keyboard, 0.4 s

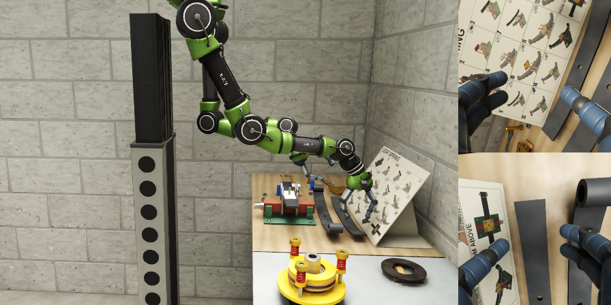R 457 506 1219, -3 98 -17, -100 -2 6, 54, tips 0 -36 146, 12 35 147, -12 35 147. L 388 406 1422, 82 49 -30, -56 80 -21, 56, tips 0 37 146, 12 -37 147, -12 -36 147. Base. Camera 1435, 0 23 97, 100 -1 0

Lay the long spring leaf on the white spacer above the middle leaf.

R> x1 L> d35 f10 w16 i19 e31 l15 x2 thumb 0 -1 0 index 0 2 0 middle 0 2 0
